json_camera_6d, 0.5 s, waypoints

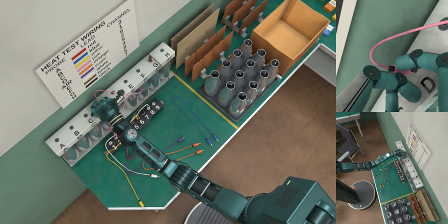R -304 -56 1361, -58 -45 68, 27 68 68, 21, tips 0 29 105, 12 7 135, -12 7 135. Base. Camera 1505, 1 -39 -92
{"arm": {"position": [-0.304, -0.056, 1.361], "rotation": [0.769, -0.577, 0.273, 0.266, 0.678, 0.685], "gripper": 0.021, "thumb": [0.000, 0.029, 0.105], "index": [0.012, 0.007, 0.135], "middle": [-0.012, 0.007, 0.135]}, "base": [0.000, 0.000, 0.000]}

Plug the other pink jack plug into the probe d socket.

{"arm": {"position": [-0.306, -0.059, 1.360], "rotation": [0.769, -0.578, 0.274, 0.240, 0.658, 0.714], "gripper": 0.006, "thumb": [0.000, 0.029, 0.105], "index": [0.004, 0.002, 0.128], "middle": [-0.004, 0.002, 0.129]}, "base": [0.000, 0.000, 0.000]}
